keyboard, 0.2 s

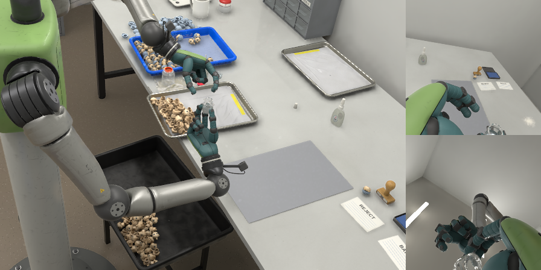R 93 939 1195, -3 -98 21, -47 21 86, 24, tips 15 26 125, 24 65 126, 6 65 126, -10 43 56, -22 42 51. L 77 894 1240, 31 56 -77, -92 -4 -40, 52, tips 15 -14 124, 24 -80 126, 6 -80 125, -10 -40 66, -21 -39 60. Camera 1233, 5 65 75, 100 -8 0

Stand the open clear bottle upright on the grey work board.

R> x15 L> s1 x1
